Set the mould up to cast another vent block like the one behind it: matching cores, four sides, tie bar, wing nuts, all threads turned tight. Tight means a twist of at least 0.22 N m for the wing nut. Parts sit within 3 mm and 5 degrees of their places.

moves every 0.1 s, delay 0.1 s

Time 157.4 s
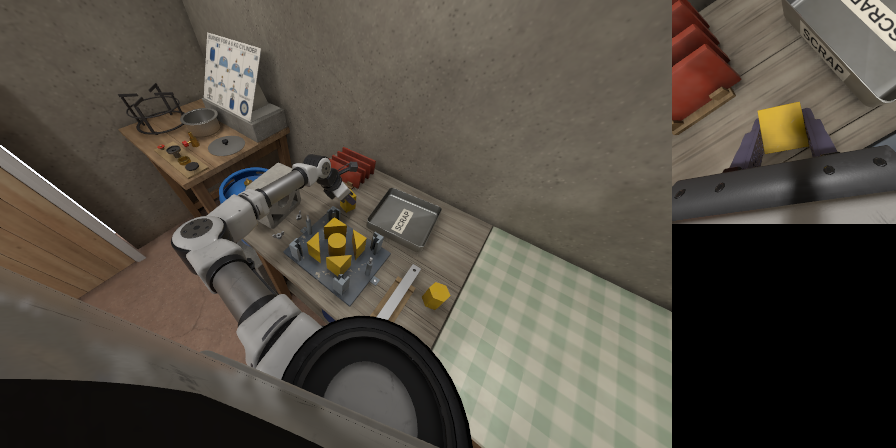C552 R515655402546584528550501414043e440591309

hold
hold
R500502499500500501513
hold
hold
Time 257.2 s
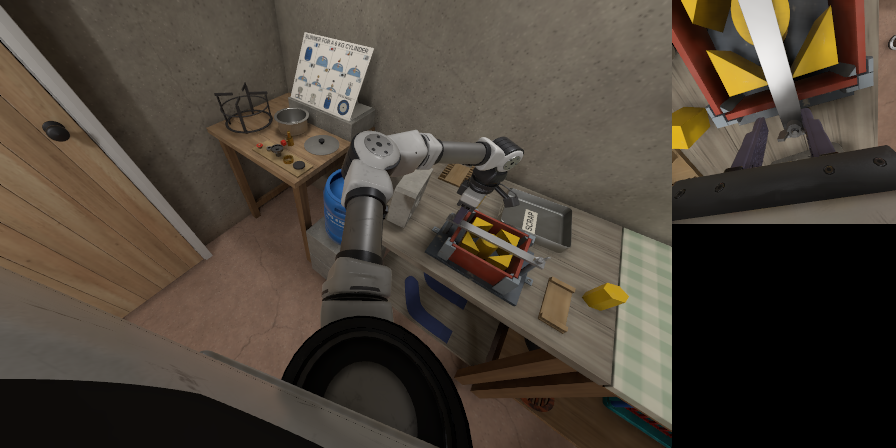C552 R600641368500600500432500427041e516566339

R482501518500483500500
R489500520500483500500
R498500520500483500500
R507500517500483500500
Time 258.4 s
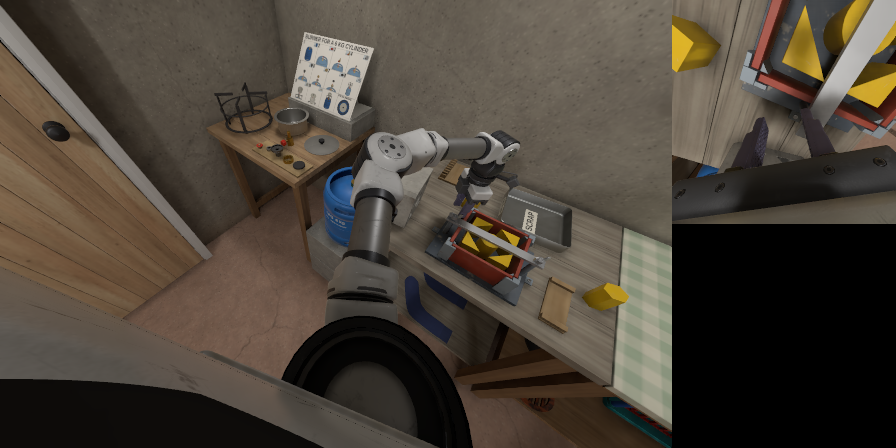C552 R602642375500600501497501400041e521566338

R483500487499483500500
R477500491500483500500
R475500494500483500500
R476501501500483500500
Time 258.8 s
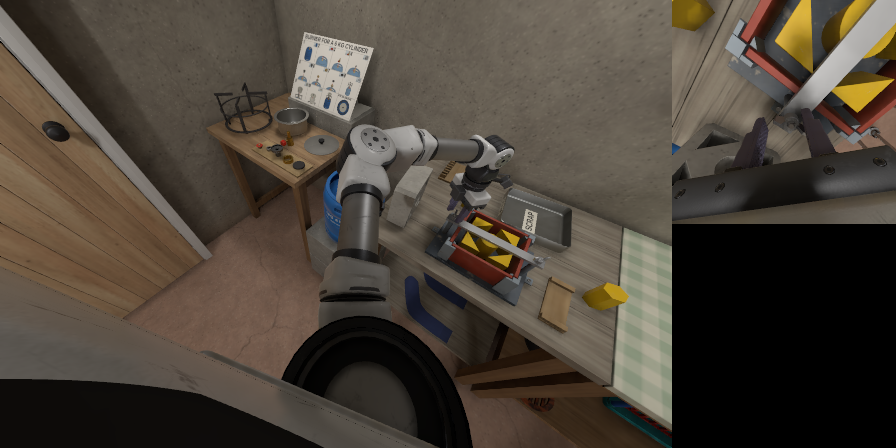C552 R596642370500600501520501402042e514563338

R480500508499484501500
R486500514499484501500
R491500516500483500500
R499500516500483500500
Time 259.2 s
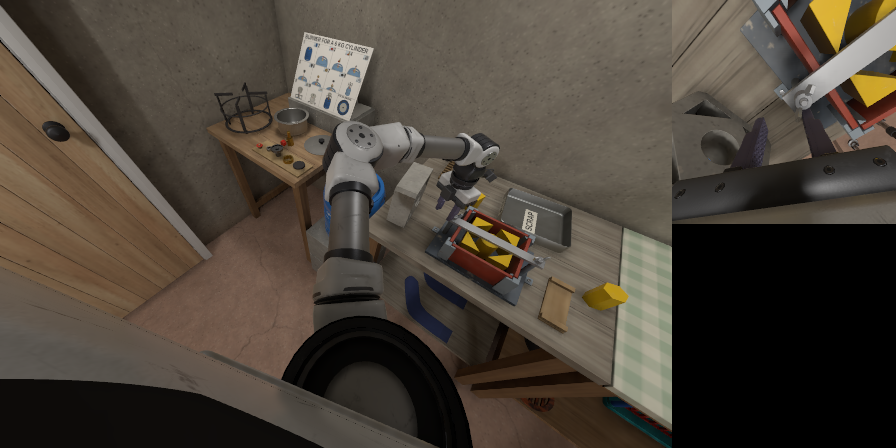C552 R589642373500600500542500409042e507561338

R508500514500483500500
R515501511500483500500
R516501508501483500500
R516500500500483500500
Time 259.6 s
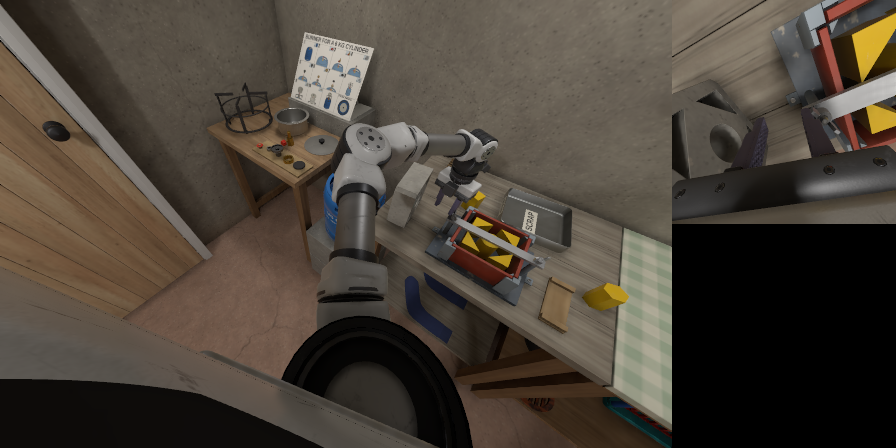C552 R592642378500600500563500422042e511562338

R514500491500483500500
R510500483500483500500
R506500480500484500500
R502501479500486500500
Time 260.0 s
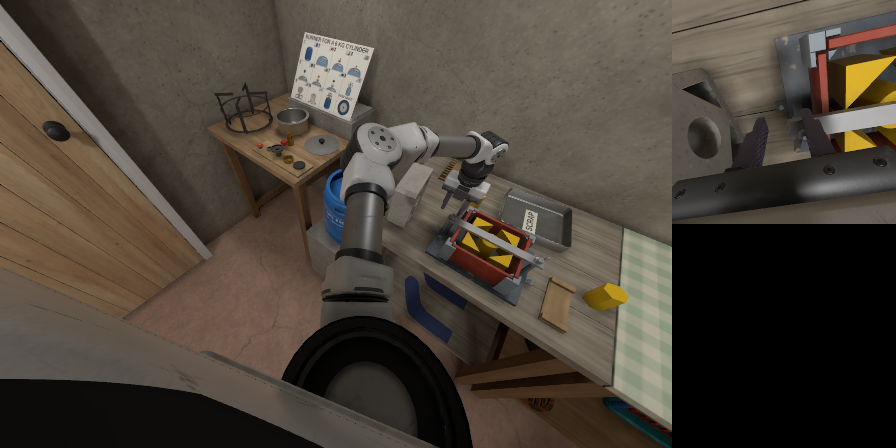C552 R596642374500600500580500440041e516562338

R501501482500489500460
R500501488500494500500
hold
hold
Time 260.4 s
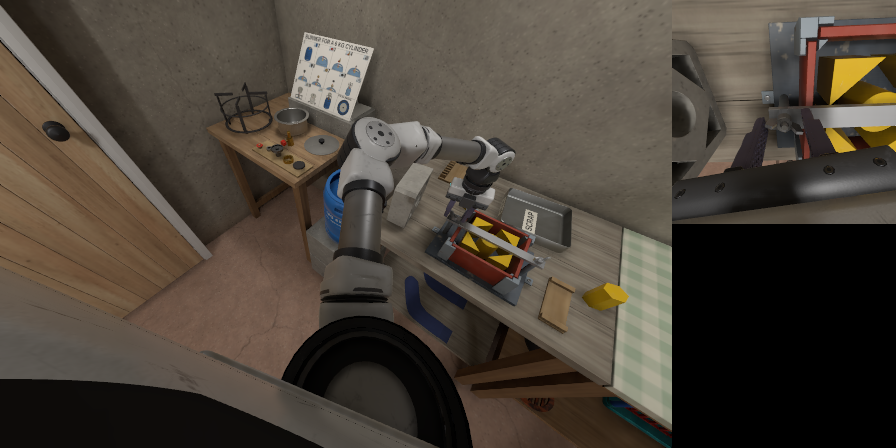C552 R597642368500600501587501450042e515559338

hold
hold
hold
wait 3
R500500500500521500500
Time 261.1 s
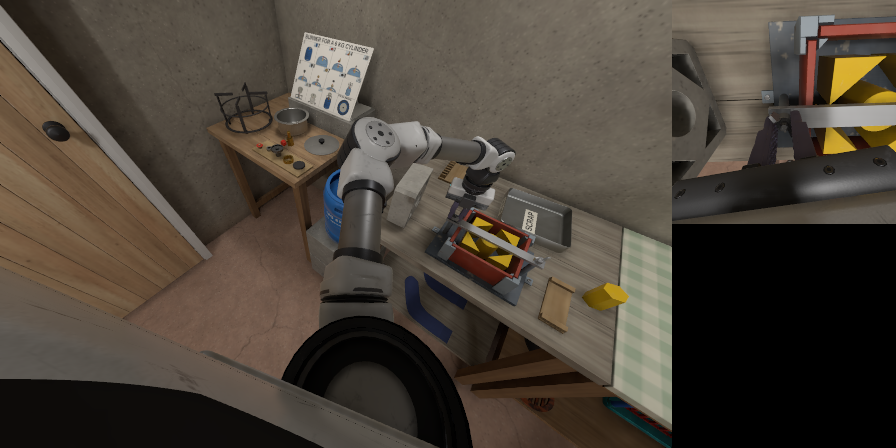C552 R597642368500600501587501450017e514559338

R500500500500543500500
R499500501500555500500
R499500501500556500500
R499500501500556500500
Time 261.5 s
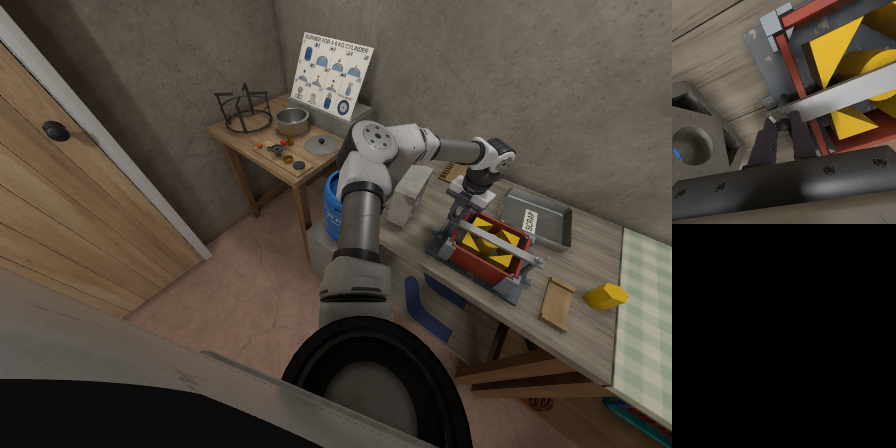C552 R597642368500600501555501416017e514561338

R499500501500556499500
R499500501500556499500
R499500501500556500500e500504501
R499500501501556500500
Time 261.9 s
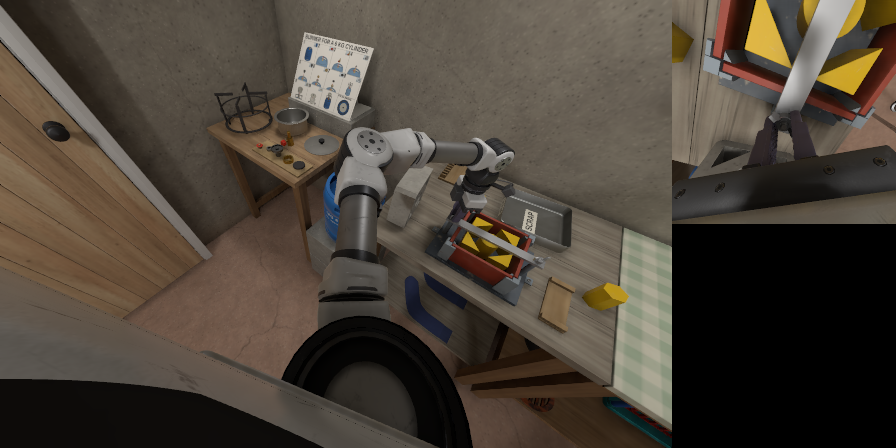C552 R597642368500600500489500401017e512565339

R499500501501554500500
R499500501500544500500
R499500501500532500500
R499500501500524500500
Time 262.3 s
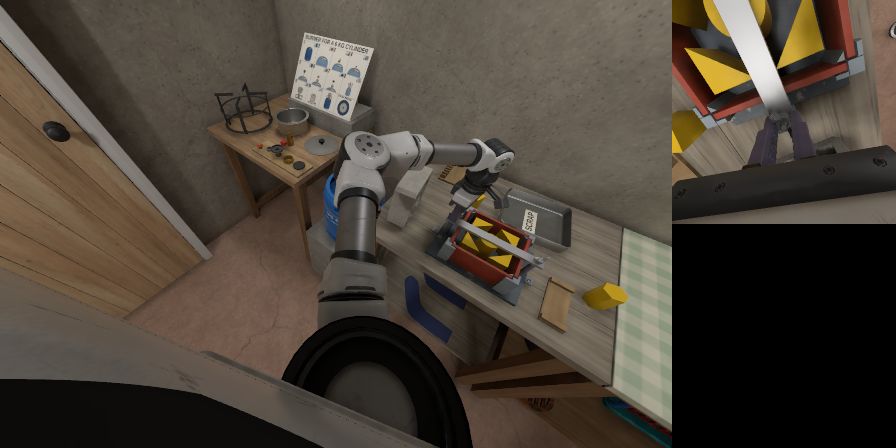C552 R597643368500600500420500440017e512567339

R499500501501522500500
R499500501501522500500
R499500501501523500500
R499500501500523500500
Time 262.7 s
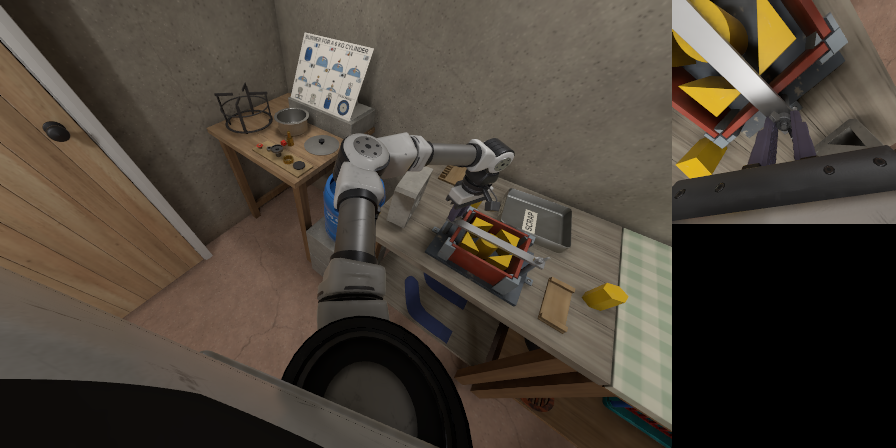C552 R597643368500600500405500468017e512567339

R499500501500522500500
R499500501500517500500
R499500501500512500500
R500500500500500500500
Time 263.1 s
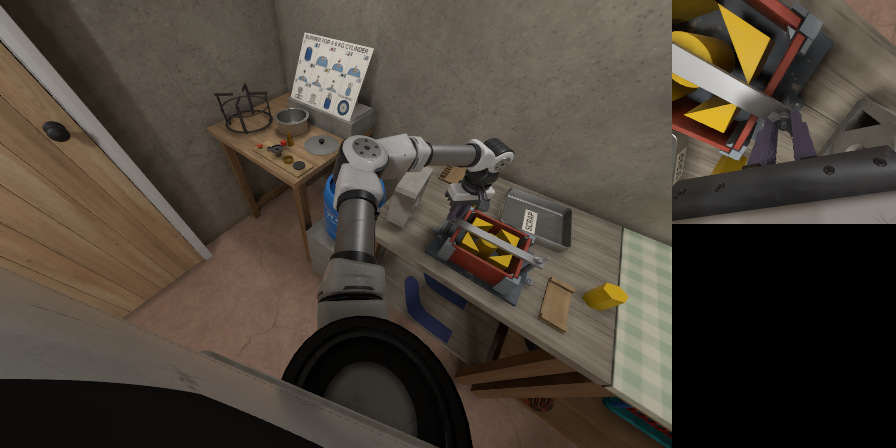C552 R597643368500600500400500496017e512568339

hold
hold
hold
hold
R500500500500499500517
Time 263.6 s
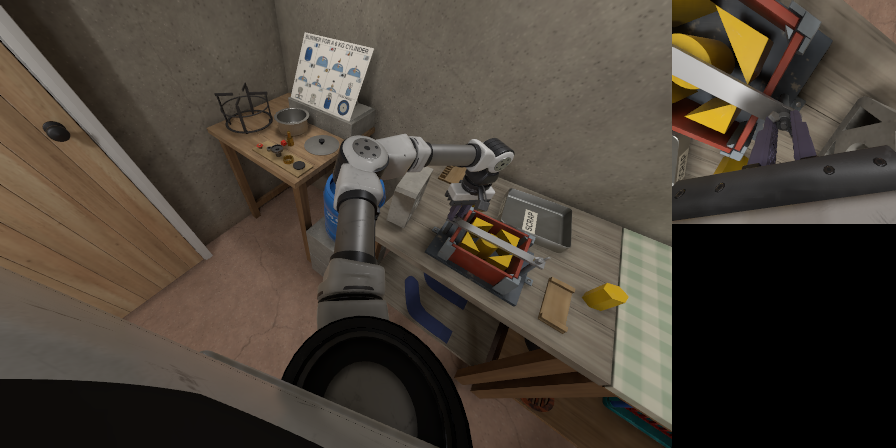C552 R597643368500600500400500496017e512568339

hold
hold
hold
hold
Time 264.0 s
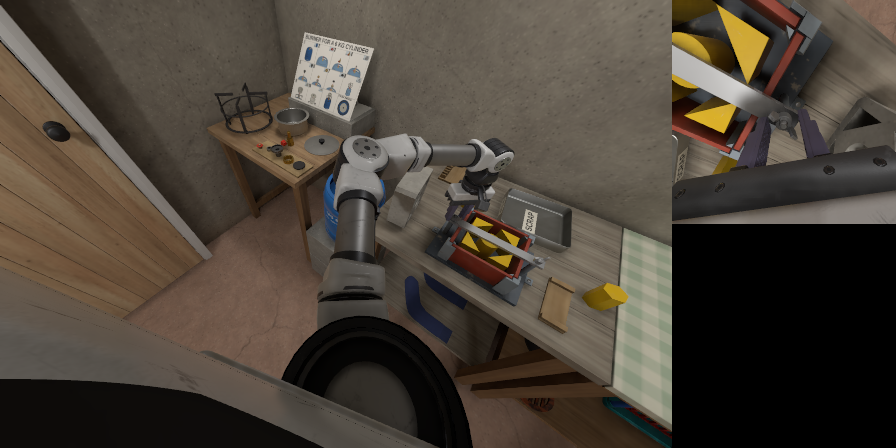C552 R597643368500600500400500495034e512568339

hold
R500489500
R499477499500500500536
R496461495
R492451490
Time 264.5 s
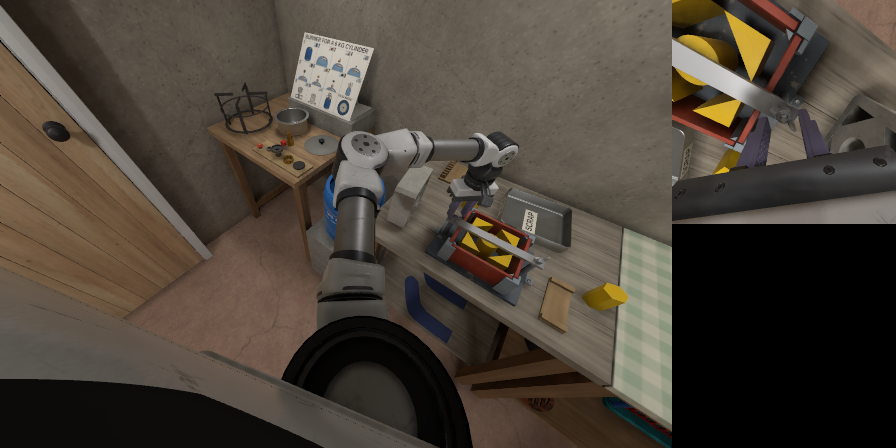C552 R597637368500600500400500495034e511566339

R486446482
R482449476
R484459479
R490470486
